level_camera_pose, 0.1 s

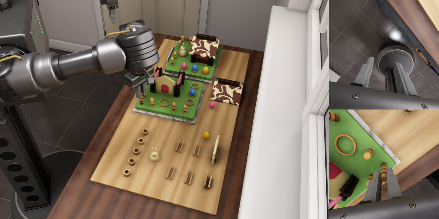R -92 913 947, 0 100 0, -71 0 -70, 12. L -230 796 1318, 0 100 0, 29 0 -96, 40. Camera 1006, 0 73 69, 100 0 0
R477728487500600500429500430012 L443699580500600500529500404040

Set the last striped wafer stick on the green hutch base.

R477729487500600500429500430011 L443699579
